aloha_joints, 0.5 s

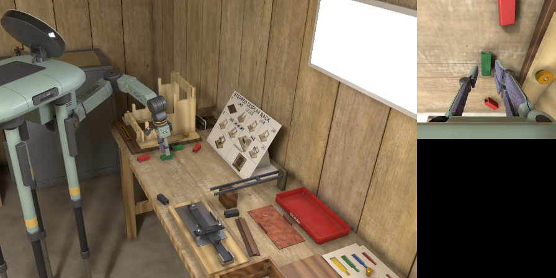R joints -1 104 85 118 84 86 101, 470 -388 51, 12 -10 -99, 63 78 0, 34. Torso joints 610. Base. Camera -982 -1281 1051, 80 37 -48, 44 -90 4
[-0.019, 1.813, 1.481, 2.062, 1.469, 1.503, 1.763, 0.28, 0.610, 0.000, 0.000, 0.000]

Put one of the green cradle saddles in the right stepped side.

[-0.015, 1.785, 1.533, 2.077, 1.520, 1.470, 1.748, 0.27, 0.610, 0.000, 0.000, 0.000]
